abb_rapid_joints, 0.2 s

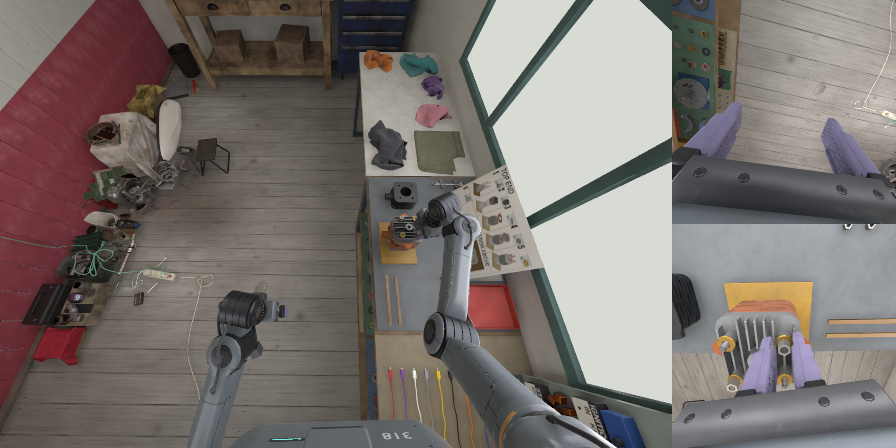R joints 19 1 20 77 -46 -98 -72, 516 -322 228, 0 0 -100, -99 -13 0, 22. L joints -29 7 -11 135 1 -105 12, 251 200 288, 0 0 -100, 0 100 0, 94. Torso joints 778. Base. Head -2 66. Camera 219 -2 1008, 40 -1 -92, -3 -100 0
T_ROB_R: MoveAbsJ [19.2,0.8,20.3,77.0,-45.9,-97.9,-71.6], vmax, fine, tool0;
T_ROB_R: g_MoveTo 22.1;
T_ROB_L: MoveAbsJ [-29.0,6.9,-11.4,135.2,1.5,-105.4,11.8], vmax, fine, tool0;
T_ROB_L: g_MoveTo 94.0;
Set_torso [778.3];
Set_base [0.0,0.0,0.0];
Set_head [-1.5,66.3];

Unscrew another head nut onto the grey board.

T_ROB_R: MoveAbsJ [17.4,1.2,16.9,79.2,-33.3,-97.6,-54.2], vmax, fine, tool0;
Set_base [0.2,0.1,0.0];
